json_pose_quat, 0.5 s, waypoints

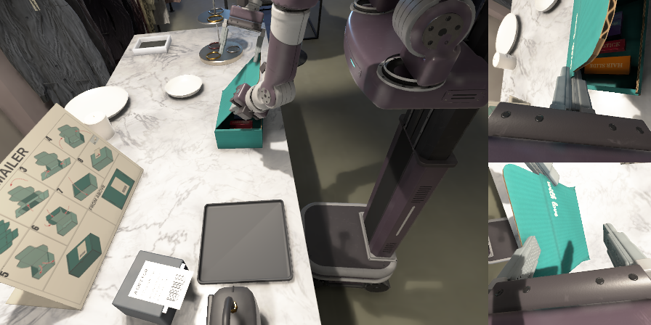R 458 -62 260, 25 46 -85, 96 -1 28, 94. L 462 73 160, 56 -56 -61, -74 0 -68, 4. Base. Camera 325 761 663, 13 -68 -73, -99 -10 -8
{"right": {"position": [0.458, -0.062, 0.260], "rotation": [0.068, -0.661, -0.699, -0.263], "gripper": 0.094}, "left": {"position": [0.462, 0.073, 0.160], "rotation": [0.052, -0.556, 0.704, -0.439], "gripper": 0.004}, "base": [0.000, 0.000, 0.000]}

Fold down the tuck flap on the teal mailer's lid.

{"right": {"position": [0.430, -0.063, 0.215], "rotation": [-0.023, -0.621, -0.704, -0.343]}, "left": {"position": [0.461, 0.073, 0.160], "rotation": [0.054, -0.555, 0.704, -0.439]}}
